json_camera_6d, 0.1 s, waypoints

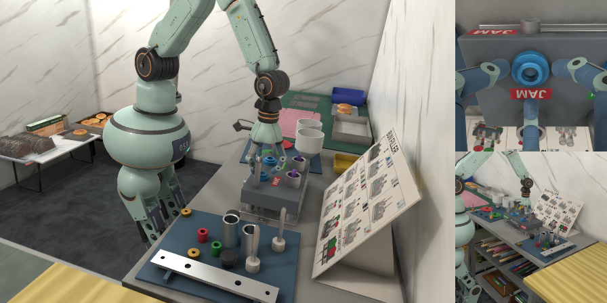R 106 47 939, -6 91 40, 77 -22 60, 50, tips 0 -33 146, 28 17 146, -29 17 146. Base. Camera 543, 5 -91 -41
{"arm": {"position": [0.106, 0.047, 0.939], "rotation": [-0.637, -0.345, 0.689, 0.769, -0.219, 0.601], "gripper": 0.050, "thumb": [0.000, -0.033, 0.146], "index": [0.028, 0.017, 0.146], "middle": [-0.029, 0.017, 0.146]}, "base": [0.000, 0.000, 0.000]}

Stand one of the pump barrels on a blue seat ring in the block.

{"arm": {"position": [0.109, -0.012, 0.911], "rotation": [-0.637, -0.351, 0.687, 0.769, -0.229, 0.596], "gripper": 0.052, "thumb": [0.000, -0.034, 0.146], "index": [0.030, 0.017, 0.146], "middle": [-0.030, 0.017, 0.146]}, "base": [-0.001, 0.000, 0.000]}
